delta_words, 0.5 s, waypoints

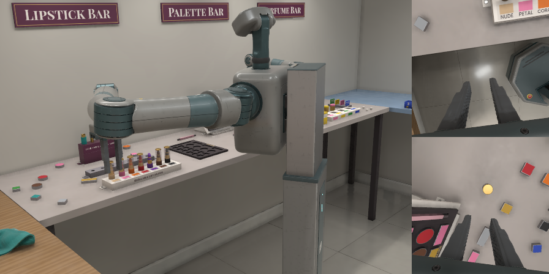R 253 484 2462, -1 100 -1, 85 0 -53, 36. L -339 485 1422, 0 100 0, 74 0 67, 36. Base. Camera 622, -1 26 97, 100 3 0

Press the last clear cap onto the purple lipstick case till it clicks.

R right 39 down 39 away 45 cw 1 L right 0 tipaway 0 B500500500
